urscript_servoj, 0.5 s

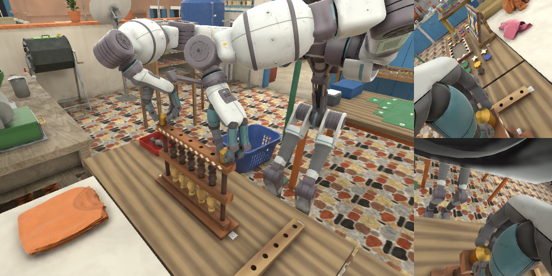R joints 124 34 -96 62 129 -106 -111, 791 -228 286, 0 -1 -100, -80 60 -1, 21, tips 21 38 152, 34 80 154, 8 79 153. L joints 139 14 -118 80 92 -102 139, 819 71 286, 0 0 -100, -15 -99 0, 21, tips 20 -36 153, 34 -78 154, 9 -78 154. Torso joints 436. Base. Camera 1247 397 623, -64 -59 -49, -67 74 0
servoj([2.1627, 0.5914, -1.6723, 1.0762, 2.2600, -1.8502, -1.9307]) # right
rq_move(209) # right
set_thumb([0.021, 0.038, 0.152]) # right
set_index([0.034, 0.080, 0.154]) # right
set_middle([0.008, 0.079, 0.153]) # right
servoj([2.4334, 0.2473, -2.0596, 1.3919, 1.5998, -1.7756, 2.4255]) # left
rq_move(210) # left
set_thumb([0.020, -0.036, 0.153]) # left
set_index([0.034, -0.078, 0.154]) # left
set_middle([0.009, -0.078, 0.154]) # left
set_torso([0.436])
set_base([0.000, 0.000, 0.0000])

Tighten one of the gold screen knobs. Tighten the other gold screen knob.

servoj([2.2149, 0.8587, -1.7221, 1.4375, 2.2176, -1.1824, -1.0183]) # right
rq_move(241) # right
set_thumb([0.026, 0.074, 0.138]) # right
set_index([0.031, 0.061, 0.148]) # right
set_middle([0.008, 0.064, 0.147]) # right
servoj([2.4871, 0.4884, -2.0573, 1.7203, 1.2564, -1.2713, 1.6907]) # left
rq_move(242) # left
set_thumb([0.025, -0.066, 0.143]) # left
set_index([0.032, -0.066, 0.150]) # left
set_middle([0.008, -0.065, 0.149]) # left
set_base([0.000, 0.000, 0.0004])
